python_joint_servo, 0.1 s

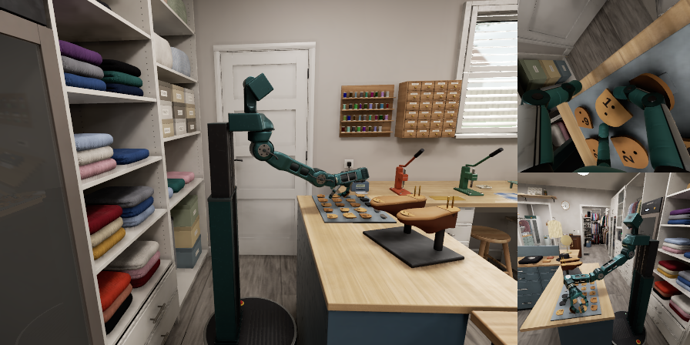R joints -16 56 43 75 -105 103, 523 308 956, -35 44 -83, 30 -79 -54, 74, tips 0 -46 153, 22 13 152, -55 32 152. Torso joints 636. Base. Camera 133 -1302 1433, -5 98 -21, 100 5 -2
arm.servo_j([-0.271, 0.971, 0.742, 1.304, -1.829, 1.795])
arm.gripper.move(0.074)
arm.move_thumb(0.000, -0.046, 0.153)
arm.move_index(0.022, 0.013, 0.152)
arm.move_middle(-0.055, 0.032, 0.152)
torso.move(0.636)
base.move(0.000, 0.000, 0.000)

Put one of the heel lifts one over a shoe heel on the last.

arm.servo_j([-0.270, 0.967, 0.743, 1.304, -1.822, 1.798])
arm.gripper.move(0.075)
arm.move_thumb(0.000, -0.047, 0.152)
arm.move_index(0.024, 0.014, 0.152)
arm.move_middle(-0.054, 0.032, 0.152)
